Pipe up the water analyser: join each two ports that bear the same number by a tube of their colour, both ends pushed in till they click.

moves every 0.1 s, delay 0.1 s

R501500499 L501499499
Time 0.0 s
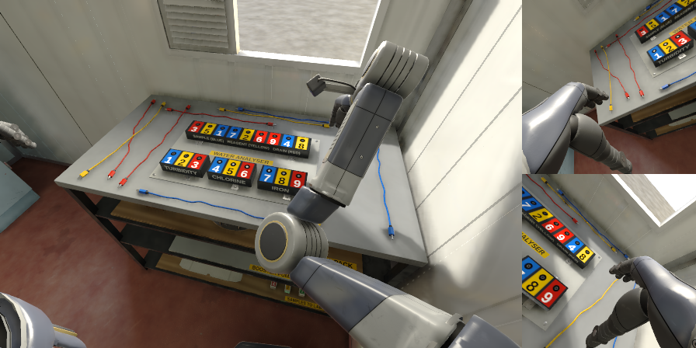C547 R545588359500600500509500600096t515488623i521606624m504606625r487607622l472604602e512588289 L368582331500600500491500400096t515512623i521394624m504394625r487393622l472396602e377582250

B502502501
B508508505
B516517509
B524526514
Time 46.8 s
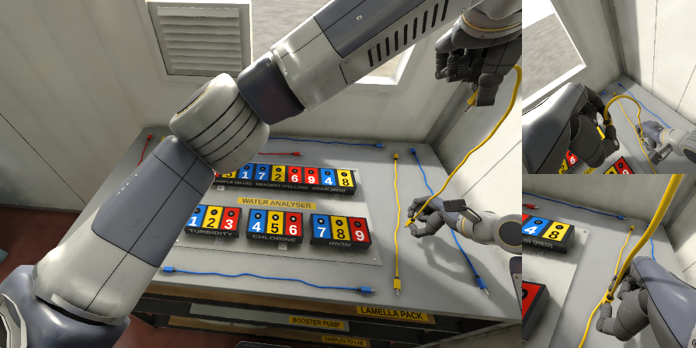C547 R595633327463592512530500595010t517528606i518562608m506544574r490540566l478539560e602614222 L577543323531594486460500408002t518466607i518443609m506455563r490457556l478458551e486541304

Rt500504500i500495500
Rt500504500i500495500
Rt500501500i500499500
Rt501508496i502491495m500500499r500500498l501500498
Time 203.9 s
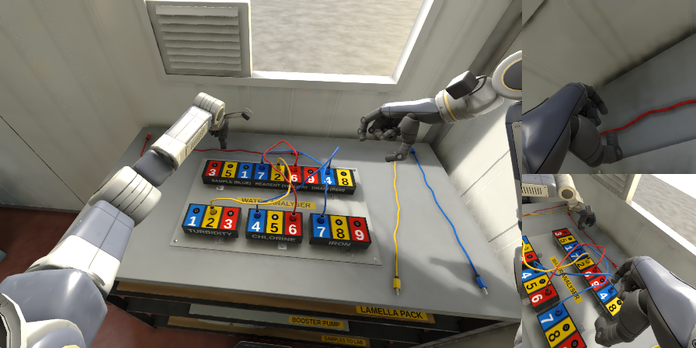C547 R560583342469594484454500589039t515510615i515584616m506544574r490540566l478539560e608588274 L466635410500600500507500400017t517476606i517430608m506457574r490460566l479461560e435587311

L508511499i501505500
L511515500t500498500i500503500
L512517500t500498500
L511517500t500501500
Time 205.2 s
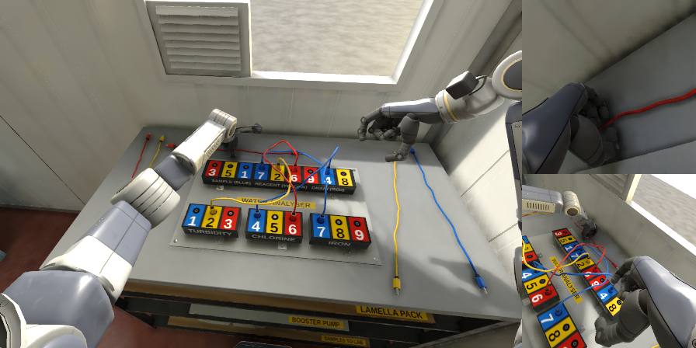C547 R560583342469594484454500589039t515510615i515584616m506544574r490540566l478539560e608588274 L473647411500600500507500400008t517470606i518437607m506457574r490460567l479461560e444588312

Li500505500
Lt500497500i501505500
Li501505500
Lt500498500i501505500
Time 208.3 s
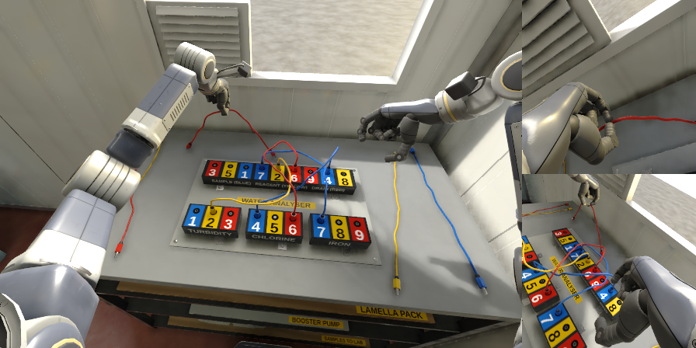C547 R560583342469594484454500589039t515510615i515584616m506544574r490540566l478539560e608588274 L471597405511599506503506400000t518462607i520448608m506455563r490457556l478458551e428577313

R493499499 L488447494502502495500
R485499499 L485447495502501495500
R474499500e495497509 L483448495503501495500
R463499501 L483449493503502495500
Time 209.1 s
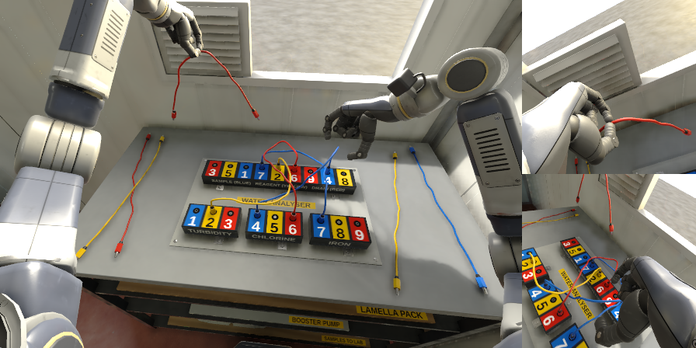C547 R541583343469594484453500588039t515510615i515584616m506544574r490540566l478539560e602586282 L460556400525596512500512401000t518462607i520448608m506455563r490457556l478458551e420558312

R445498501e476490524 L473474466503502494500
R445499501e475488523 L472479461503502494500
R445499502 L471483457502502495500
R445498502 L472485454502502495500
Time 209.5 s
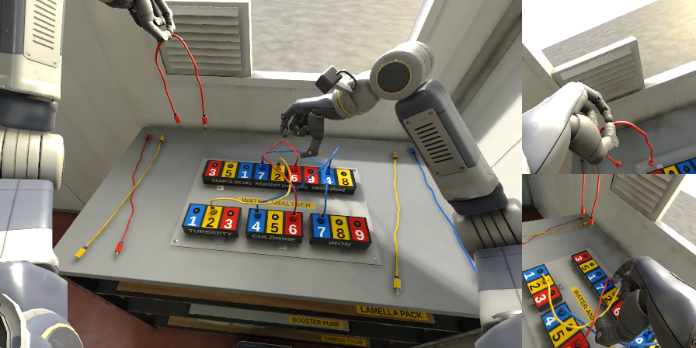C547 R513582344470594484453500589039t515510615i515584616m506544574r490540566l478539560e591582293 L447541385534593516498518402000t518462607i520448608m506455563r490457556l478458551e409560307

R446499502 L474489453502502494500
R446499502e464487518 L476492452502502495500e477515480
R446499502e462485516 L479494454502502495500e480515481
R447498501e460487514 L483496458502502496500e480511478
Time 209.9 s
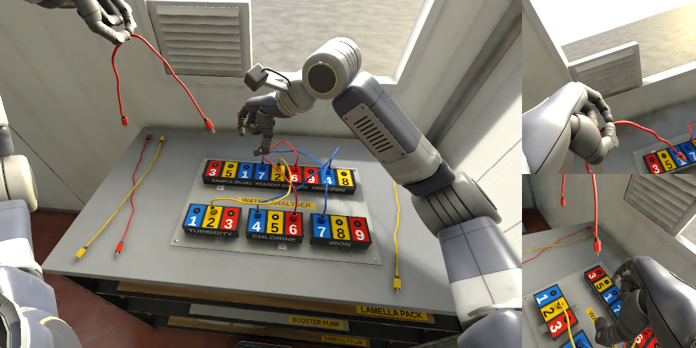C547 R492582346470594484453500588039t515510615i515584616m506544574r490540566l478539560e576577302 L437537368541589519497522402000t518462607i520448608m506455563r490457556l478458551e398566298

R453499501e463490510 L488498465501502497500e480507477
R461499501e468491507 L491500472500501497500e482504478
R473500501 L495500479500501498500e487503483
R484500500 L498499486500501499500e492501489
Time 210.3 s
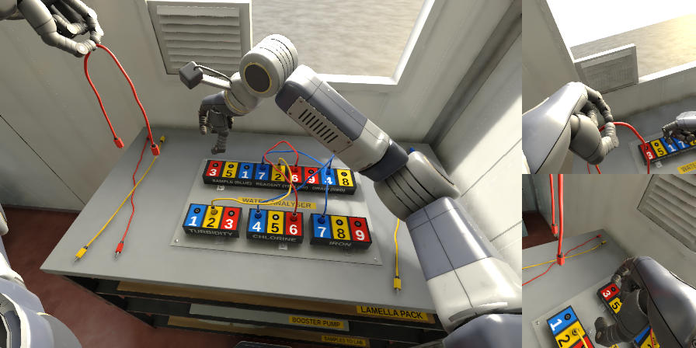C547 R470582347470594484453500588039t515510615i515584616m506544574r490540566l478539560e560572307 L430535351546586521496526403000t518462607i520448608m506455563r490457556l478458551e390570288

R494499499 L500499493e495500493
hold
hold
hold
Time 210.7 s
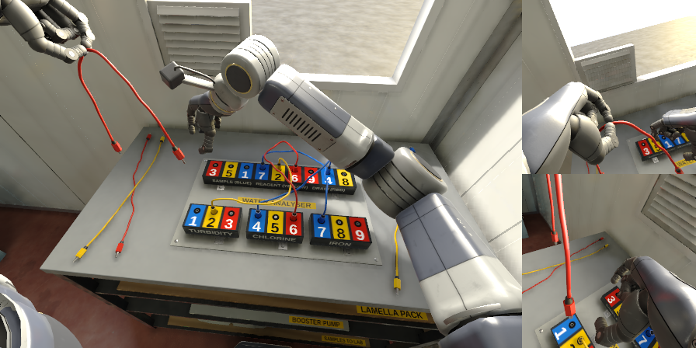C547 R463582347469594484453500589039t515510615i515584616m506544574r490540566l478539560e557571307 L429536347548585521496526403000t518462607i520448608m506455563r490457556l478458551e387570285

hold
hold
R502500498 L502498498
hold
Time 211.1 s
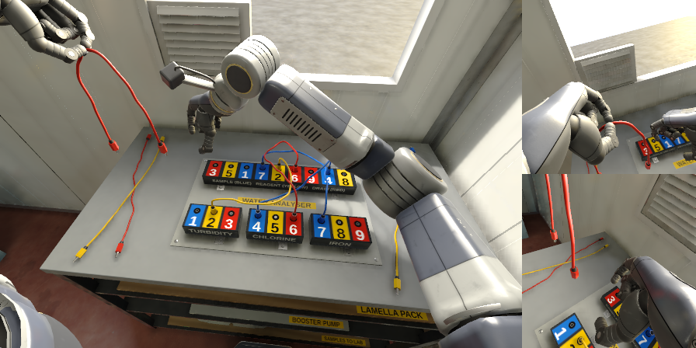C547 R463582347469594484454500589039t515510615i515584616m506544574r490540566l478539560e557571307 L429536347548585521496526403000t518462607i520448608m506455563r490457556l478458551e387570285

R502499499 L502499499
hold
hold
hold
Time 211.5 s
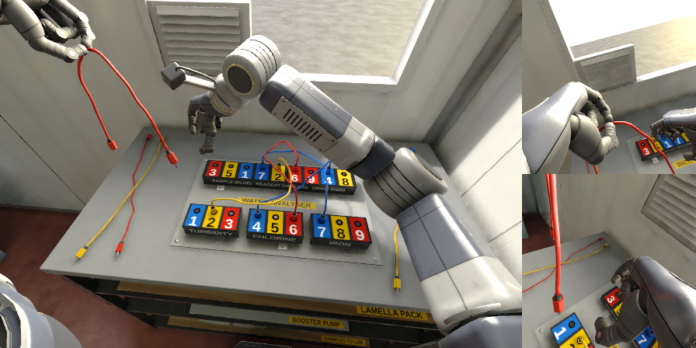C547 R463582347469594484454500589039t515510615i515584616m506544574r490540566l478539560e557571307 L429535347548585521496525403000t518462607i520448608m506455563r490457556l478458551e387570285

hold
hold
hold
hold
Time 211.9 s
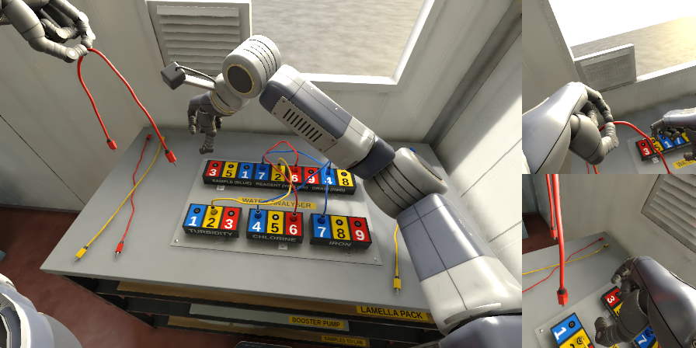C547 R463582347469594484454500589039t515510615i515584616m506544574r490540566l478539560e557571307 L429535347548585521496525403000t518462607i520448608m506455563r490457556l478458551e387570285

hold
hold
hold
hold
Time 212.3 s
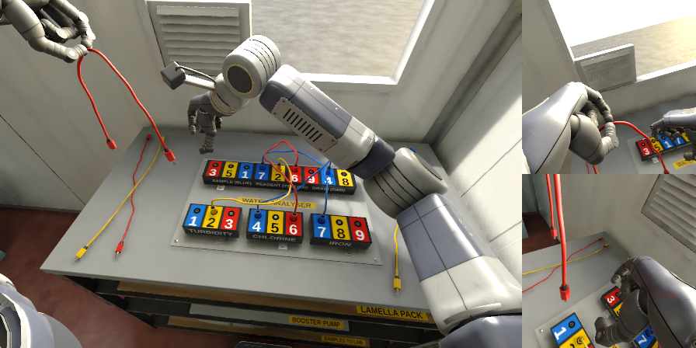C547 R463582347469594484454500589039t515510615i515584616m506544574r490540566l478539560e557571307 L429535347548585521496525403000t518462607i520448608m506455563r490457556l478458551e387570285

hold
hold
hold
hold
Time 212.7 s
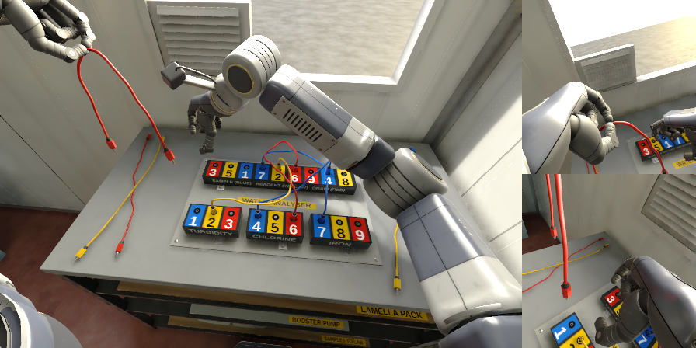C547 R463582347469594484454500589039t515510615i515584616m506544574r490540566l478539560e557571307 L429535347548585521496525403000t518462607i520448608m506455563r490457556l478458551e387570285

hold
hold
hold
hold
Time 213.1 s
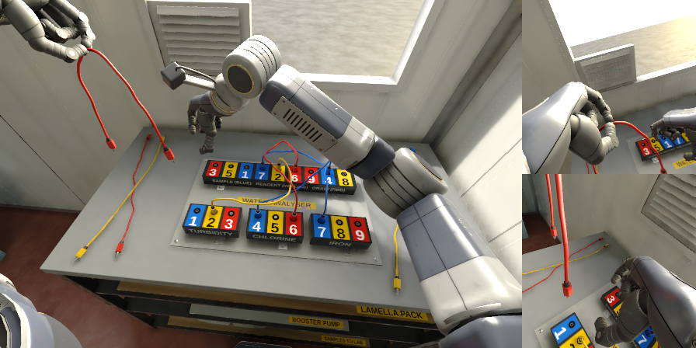C547 R463582347469594484454500589039t515510615i515584616m506544574r490540566l478539560e557571307 L429535347548585521496525403000t518462607i520448608m506455563r490457556l478458551e387570285

hold
hold
R498500497499498499500t501508492i501492492
R493500495498495498500t501506498i500498500
R487500492496492497500i500496500m500500499r500500499l501500499
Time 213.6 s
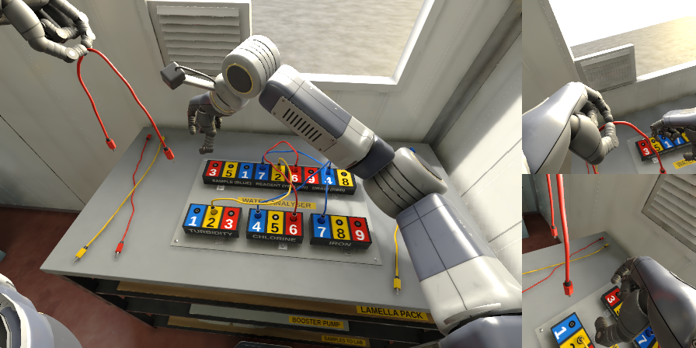C547 R463582347470594483453501588036t515512613i515581614m506544574r490540566l478539560e556571307 L429535347548585521496525403000t518462607i520448608m506455563r490457556l478458551e387570285

R483501490495489496500t501502496i501498496m500500501r501500500l501500500
R482502488496489496500t500501495i501493494m500500501
R484502488497491496500i500499495m500500501
R489501491498494498500t500503498i500498499r499500500
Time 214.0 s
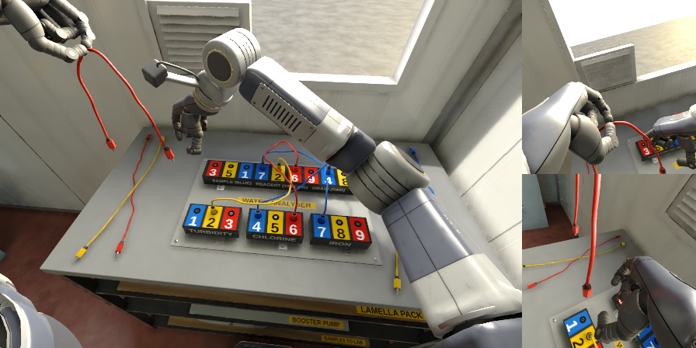C547 R456583343479594473441509580027t516517608i516575609m506544575r491540566l479539559e548568307 L429535347548585521496525403000t518462607i520448608m506455563r490457556l478458551e387570285

R494500494499497499500t500501499i500498499m500500499r499500500
R498500496t501503499i501495499m500500498r499500498l500500499
Rt501500500i500499500m500500499r500501500l500499500
Rt500503500i500498500r500500499l500500499
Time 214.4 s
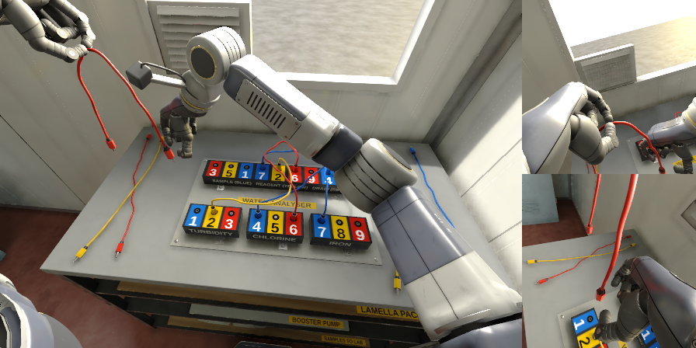C547 R453584340483594470436512576024t516519606i517573607m506544574r490540566l479539559e543567307 L429535347548585521496525403000t518462607i520448608m506455563r490457556l478458551e387570285

Rt500502500i500501500m500500501r500500501l500500501
Ri501497499l501500500
R498500497t500501500i500497500l500500501
R495501496501500501500t500505500i500496501
R493502495t501505500i500496501
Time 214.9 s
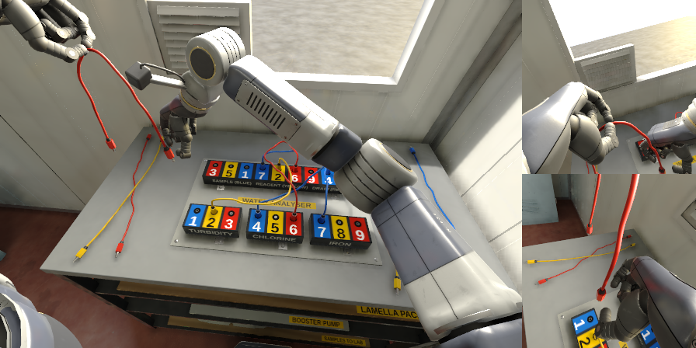C547 R452584340483594470436512576020t516521606i517570607m506544574r490540566l479539560e543567307 L429535347548585521496525403000t518462607i520448608m506455563r490457556l478458551e387570285

R494502494501501501500i501495500
R497501496t501502500i501495500
Rt500502500i500495500
Rt500502500i500495500
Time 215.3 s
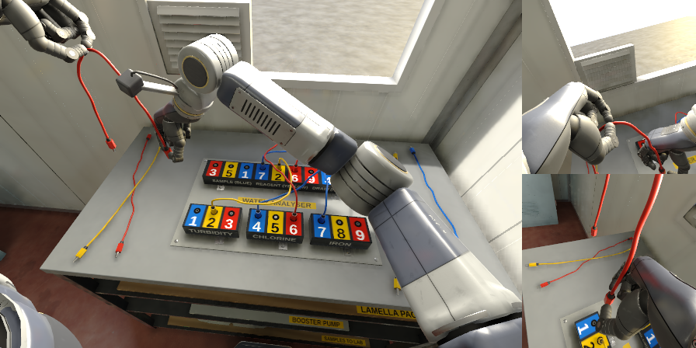C547 R449585338481594472437511577013t517526606i518565608m506544574r490540566l478539560e542568307 L429535347548585521496525403000t518462607i520448608m506455563r490457556l478458551e387570285

Rt500503500i500495500
Rt500504500i500495500
Rt500504500i501495500 L501499498
Rt500504500i501495500
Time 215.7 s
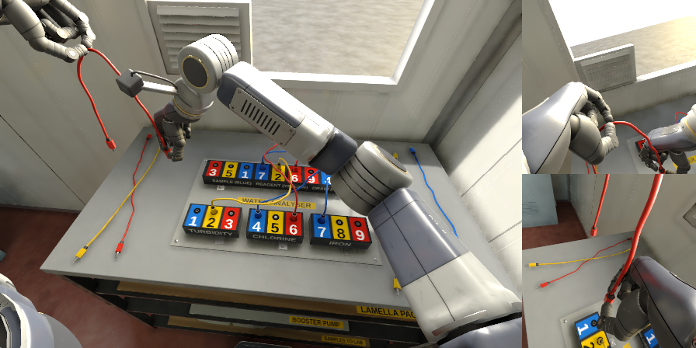C547 R449585338481594472437511577007t517530606i518559608m506544574r490540566l478539560e542568307 L429535347548585521496525403000t518462607i520448608m506455563r490457556l478458551e387570285

Rt500504500i501495500
Rt501508495i501491494m500500499r500500499l501500498
Rt503518489i504483486m500500497r500500497l501500497
Rt504525483i506477480
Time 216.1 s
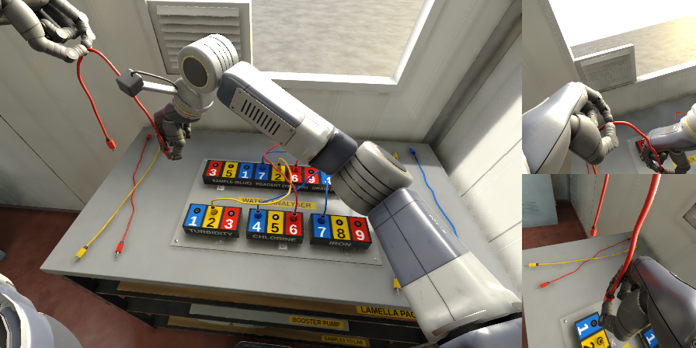C547 R449585338481594472437511577002t517532607i518556609m506544574r490540566l479539560e542568307 L429535347548585521496525403000t518462607i520448608m506455563r490457556l478458551e387570285

Rm500500497r500500497l501500497
Rt503526482i506475480m500500497r500500497
Rm500500497l501500498
Ri506474479m500500497r500500497l500500498
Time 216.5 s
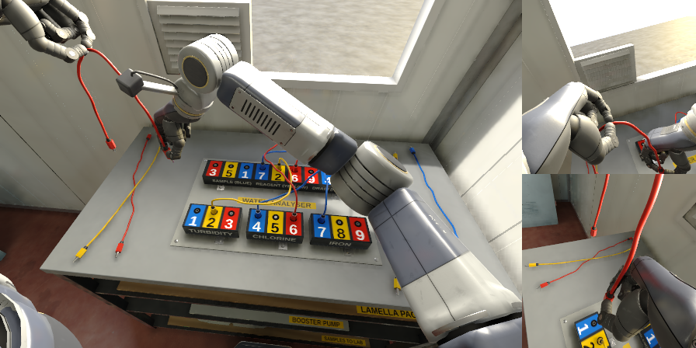C547 R449585338481594472437511577002t519533607i519557609m506544570r490540562l479539556e542568307 L429535347548585521496525403000t518462607i520448608m506455563r490457556l478458551e387570285

R501498498
R499493498m500500497r500501497l500500498 L497501499t499500501i499499501m500501503r500500502l500501501
R496487497501501501500 L491504500t498515506i496482506m500502507r500501503l501502503
R493478495501502501500i506474478m500500497r500501498l500501498 L483508500499501501500t496524507i495470507m500501507r500502508l501501505
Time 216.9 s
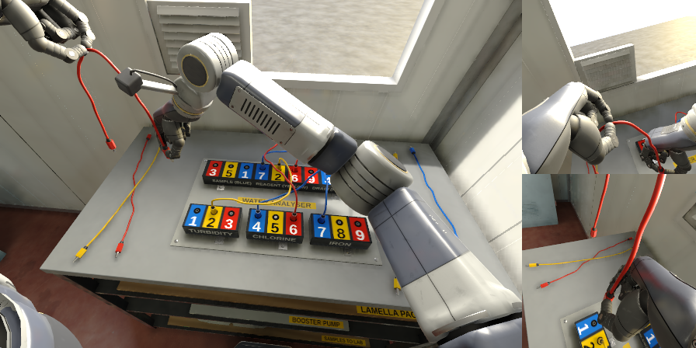C547 R449584338481594472437510577001t519534607i519557609m506544567r490540559l479539554e542567307 L428536347548585521496526403000t518462608i520448609m506455563r490457556l478458551e387570285

R490469494502502501500 L476511501498502502500t496525505i496472505m500500506r500501505l500501504
R487460493502503502500e486473498 L470514502497502502500t498516502m500500506e499503498
R485454493502504503500t502525481m500501498r500501499l500501499e484469496 L466516502497501502500r500500502l500500502e495504491
R485452492503504503500e481469494 L467520502497501502500t501503500e494506488
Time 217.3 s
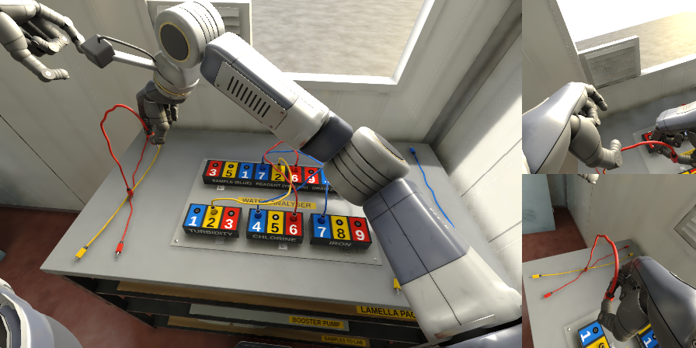C547 R444571337478594474439507579001t519534607i519557609m506544564r490541557l478540552e537559306 L418541348546587517493522403035t514487614i515417616m506456572r490459563l478460556e386573283

R485453492503504503500e480469491 L471524501497502503500r500500502e496508489
R486458492502504503500r499501499l500501499 L478531499497502503500r500500502l500500501
R489465494502503502500 L484539498496502503500
R493474495502502501500 L491546497496503503500r500501501
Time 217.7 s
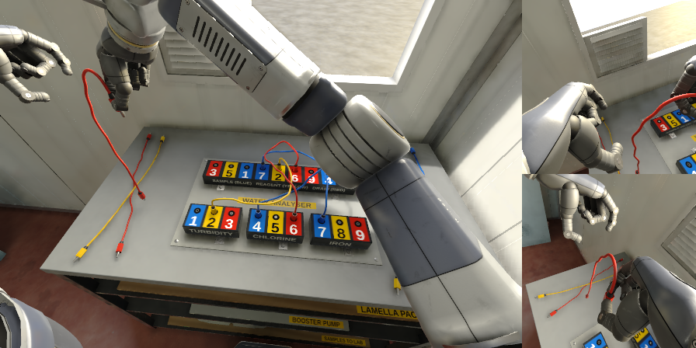C547 R437551334473594479444502583002t519534607i519557609m506545562r490542556l478541551e529546303 L405552348544589512490517402039t515490615i515416615m506457574r490459565l478460558e384577278

R496483496 L495550496496503504500l501500501
R499492498501501501500 L497552495495502504500
L498553494495502504500l501501501e507528485
L498553495495503504500e508526485
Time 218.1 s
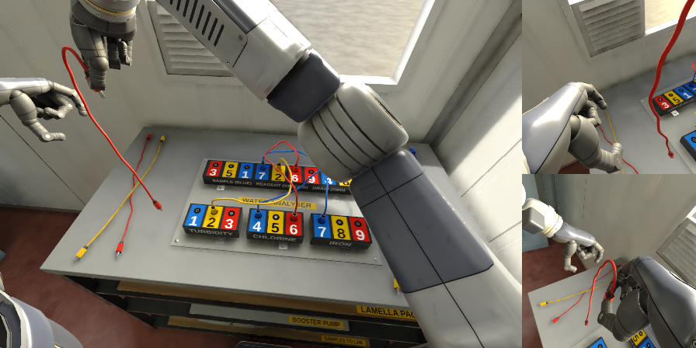C547 R434543333471594481446500584002t519534607i519557609m506545562r490542556l478542551e525540300 L401574347540592504486510402039t515490615i515416615m506457574r490460566l479460559e387590273

L497552495496503503500e509525486
L499552495496502503500
L501551496497501503500
L505549496498501502500
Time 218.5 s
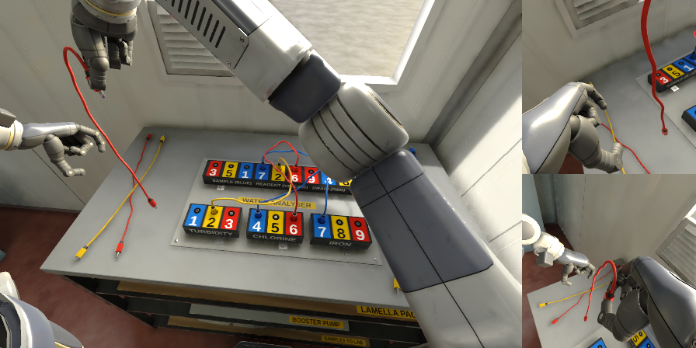C547 R434543333471594482446500584002t519534607i519557609m506545562r490542556l478542551e525541300 L399598345535593496482503402039t515490615i515416615m506457574r490460566l479461559e391602266

L508546497499501501500
L509541498
L508534498
L506524498e508510492
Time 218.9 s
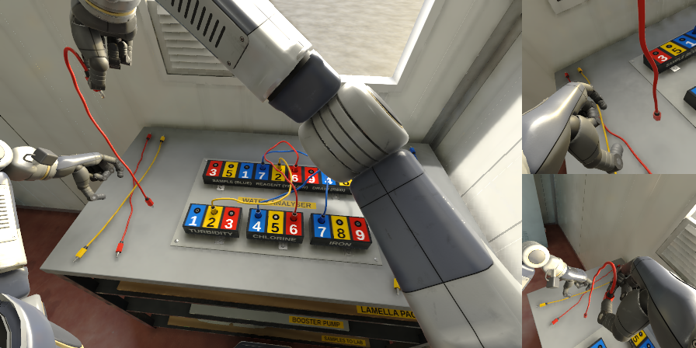C547 R434543333471594482446500584002t519534607i519557609m506545562r490542556l478542551e525541300 L402619344534594493480500402039t515490615i515416615m506457574r490460566l479461559e399613261

L504514498
L502506499
L501501499
Rt501525482r500501500
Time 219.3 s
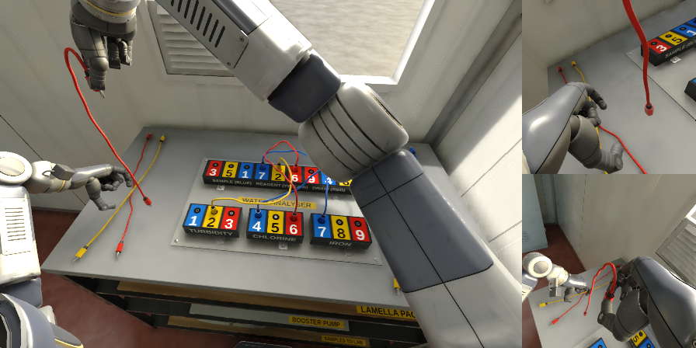C547 R434543333471594482446500584002t519534607i519557609m506545562r490542556l478542551e525540300 L404627344534594493480500402039t515490615i515416615m506457574r490460566l479461559e402616258

L501499499
hold
hold
hold
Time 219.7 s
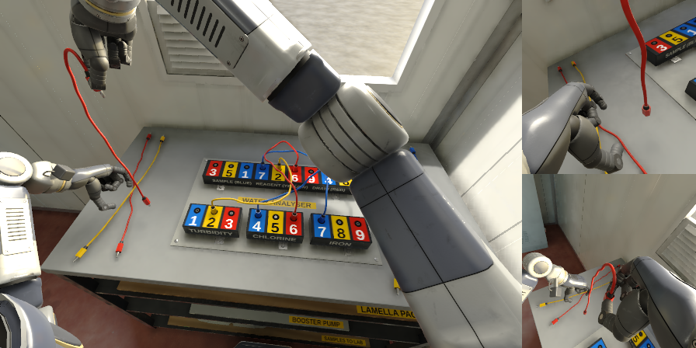C547 R434543333471594482446500584002t518534607i519557609m506545562r490543556l478542551e525540300 L404627344534594493480500402039t515490615i515416615m506457574r490460566l479461559e402616258

hold
hold
hold
Ri506473476
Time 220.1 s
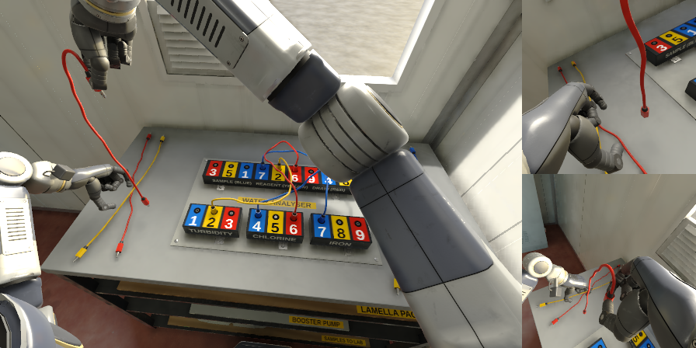C547 R434543333471594482446500584002t517534607i519557610m506545562r490543556l478542551e525540300 L404627344534594493480500402039t515490615i515416615m506457574r490460566l479461559e402616258

hold
hold
hold
hold
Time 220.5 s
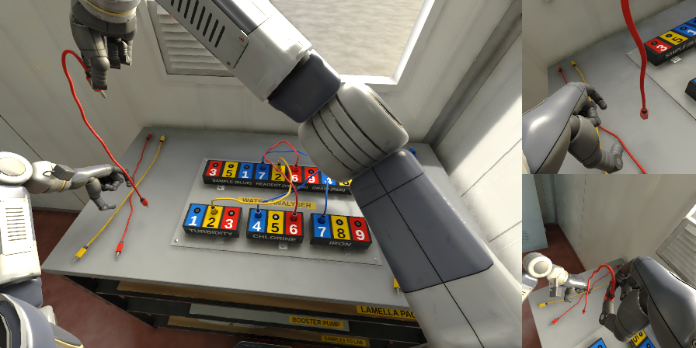C547 R434543333471594482446500584002t517534607i519557610m506545562r490543556l478542551e525540300 L404627344534594493480500402039t515490615i515416615m506457574r490460566l479461559e402616258

hold
hold
hold
hold
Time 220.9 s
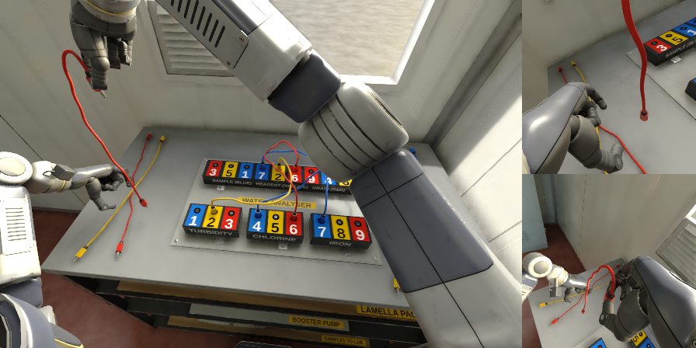C547 R434543333471594482446500584002t517534607i519557610m506545562r490543556l478542551e525540300 L404627344534594493480500402039t515490615i515416615m506457574r490460566l479461559e402616258

hold
hold
hold
hold
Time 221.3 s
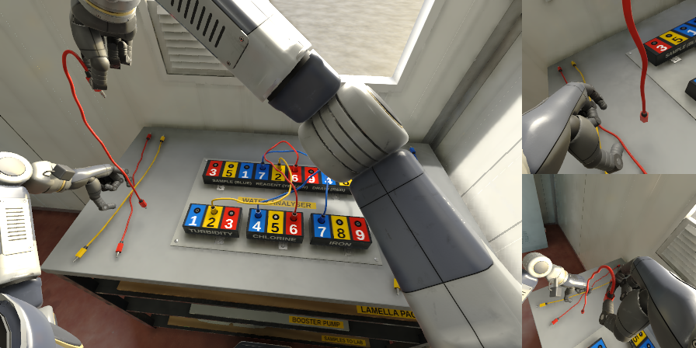C547 R434543333471594482446500584002t517534607i519557610m506545562r490543556l478542551e525540300 L404627344534594493480500402039t515490615i515416615m506457574r490460566l479461559e402616258

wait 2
L504501498500502500500t501495494i501506492
L508503498501503500500t501491495i501508496
L514506497502505500500t500496499i500503500m500500499r500499499
L518507496503506500500t500499497i500501497m500499500r500499500
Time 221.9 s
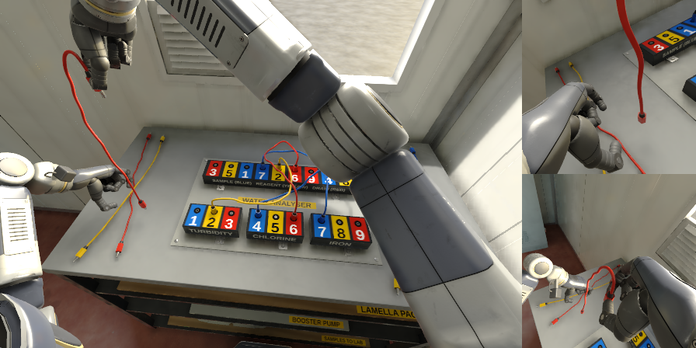C547 R434543333471594482446500584002t517534607i519557610m506545562r490543556l478542551e525540300 L405628343534594493478501402032t515486610i516422610m506457574r490460566l479461559e402617258

L519507496503506499500t501499496i501501496
L518507496502505499500t501499496
L513504496501503500500t501497498i501503499
L508501497i500501500m500501500
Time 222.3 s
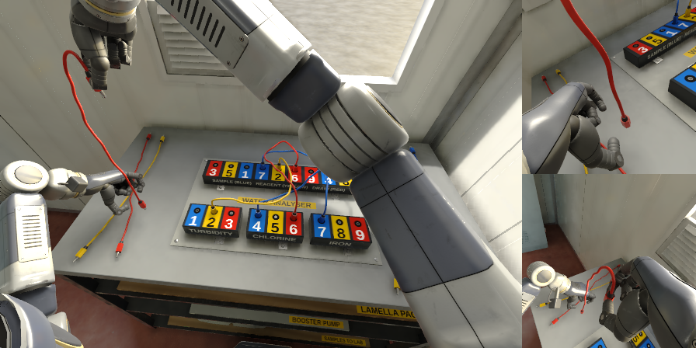C547 R434543333471594482446500584002t517534607i519557610m506545562r490543556l478542551e525540300 L411631342534594494471504404029t516483607i516423608m506456574r490459566l479461559e406620257

L504500498t500497499i500504499m500501499r500500499l500500499
Lt500497500i500503500m500501500r500501500l500500501
Lt500499500i500502500l501500500
Lt500497499i500503499m500500498r500500498l500500499
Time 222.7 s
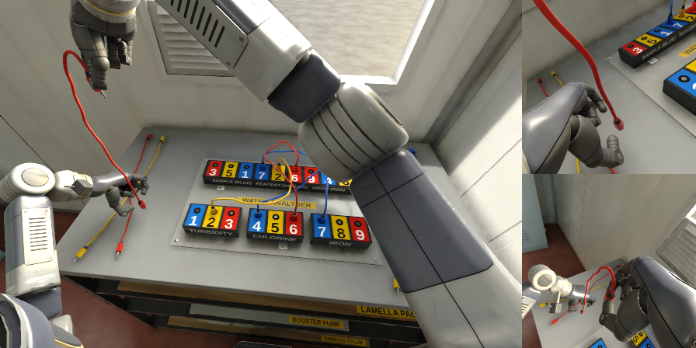C547 R434543333471594482446500584002t517534607i519557610m506545562r490543556l478542551e525540300 L414632342533594494469505405024t516481606i517426607m506457574r490459566l479461559e408621256

L501499499t501497500i501504500m500499500r500499500l501500500
L504500497i501504500r500500501l500500501
L507501496501499500500t501497501i501504501m500500501l500500501
L509501495501498501500t500497500i500504500
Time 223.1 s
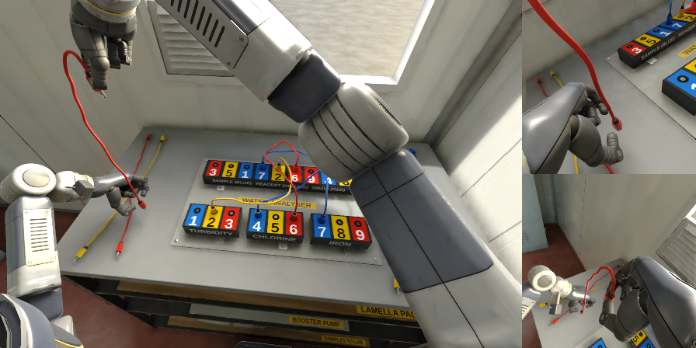C547 R434543333471594482446500584002t517534607i519557610m506545562r490543556l478542551e525540300 L415632341534594494469505405018t517477606i518431607m506456574r490460566l479461560e408621256

L508501495501498501500t500497500i500504500
L505501497t500497500i500505500
Lt500497500i500504500
L501499499t500497500i500505500
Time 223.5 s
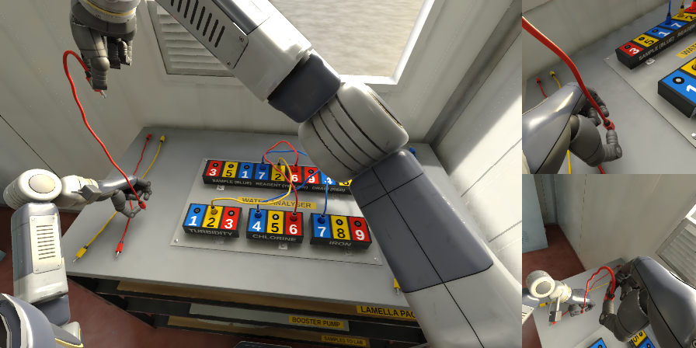C547 R434543333471594482446500584002t517534607i519557610m506545562r490543556l478542551e525540300 L418633340533594496471506404011t517473606i518437608m506457574r490460566l479461560e411624254

Lt500497500i500505500
Lt501497500i501505500
Lt501496500i501505500
Lt500496500i500505500
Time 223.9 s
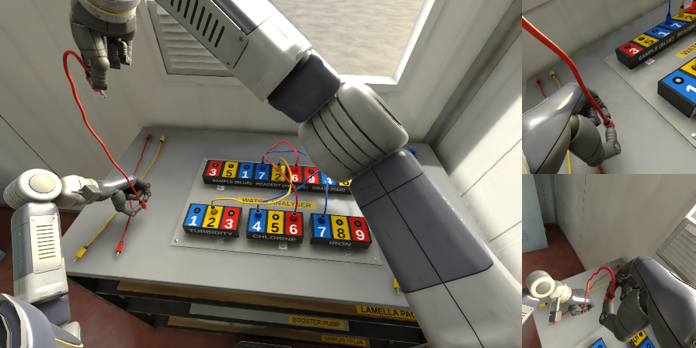C547 R434543333471594482446500584002t517534607i519557610m506545562r490543556l478542551e525540300 L418633340533594496471506404005t518469606i518442608m506457574r490460566l479461560e411624254

Lt500497498i500504498r500500499
Lt501487492i502513491m500500498r500500497l500500498
R502500499 L501498499t503478486i505520484m500500497l501500497
R505503499t504524483 L503493500t504475484i505523481m500500497r500500497
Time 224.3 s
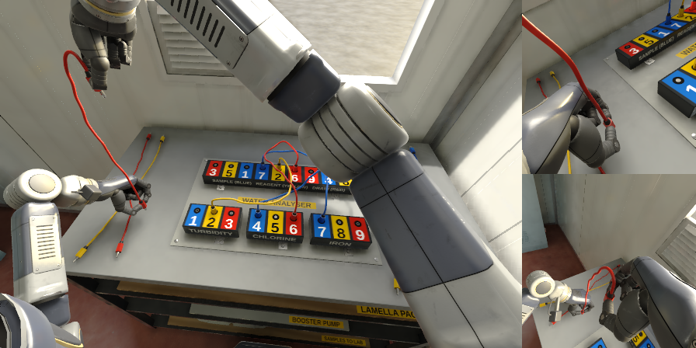C547 R434543333471594482446500584002t517534607i519557610m506545562r490543556l478542551e525540300 L418633340533594496471506404002t518467606i519444608m506457573r490460565l479461559e411624254

R509507499500501501500 L505486500i503525480m500500497r500500497l501499497
R516514499500502501500 L508475501t504474483m500500497r500500497
R522520499500502501500 L511464503t504474482m500500497r500500497l500500498e484487512
R527525499500503502500 L513455505i506525479m500500497r500500497l500500498
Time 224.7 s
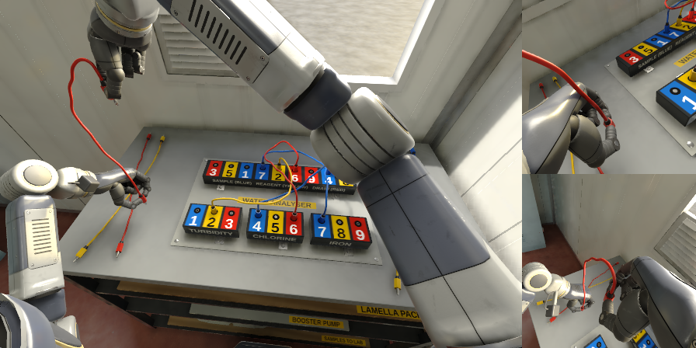C547 R439548333470594483448499585002t517534607i519557609m506545562r490543556l478542551e530544303 L420625341533594496471506404002t518466607i519443609m506457569r490460561l479460555e409622256

R530528500500503502500e534525511 L514450505
R532530500499503501500 L516447505m500500497r500499497l500499498
R532530499499503501500 L517448505
R531530499500503502500 L518455509
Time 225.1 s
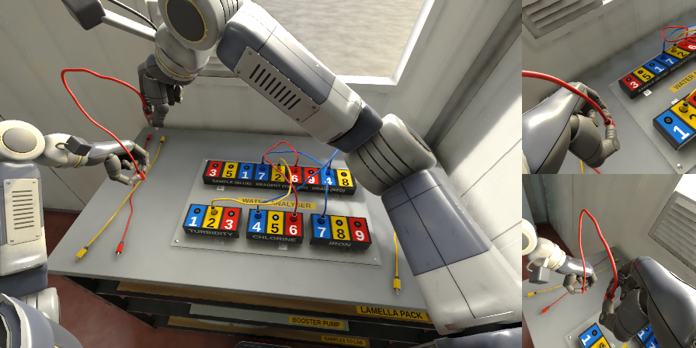C547 R452561334467593484452498588002t517534607i519557609m506545562r490543556l478542551e545556308 L426604344533594496471505404002t519466607i518443609m507456566r490460558l479460553e400613265

R531530500500503502500 L521462515t502474481m500499498r500499499l500499498
R531530500500503501500e533527496 L526473523e497476530
R531530500500503501500e533526493 L530484529500499499500e503480529
R531530500500504502500e531528490 L534492535m500499499r499499499
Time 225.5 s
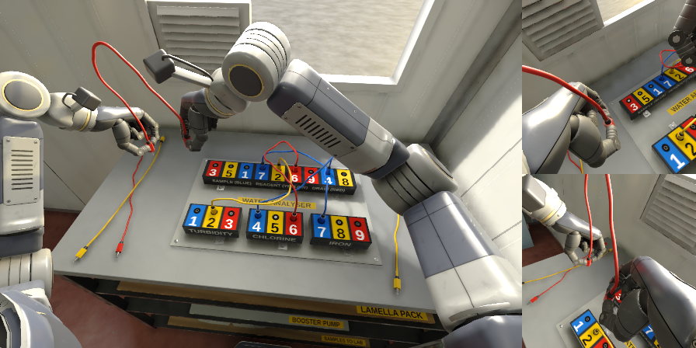C547 R463573334463592485456497590002t517534607i519557609m506545562r490543556l478542551e560569307 L434590350533594495471505404002t519466607i518443609m507456563r490459557l478459551e397601279

R529530499500503502500e530530487 L536497539500499499500
R524531499500502501500e523526487 L536500539500499499500
R518532499500502500500 L535501538
R511532499 L531505535500499500500
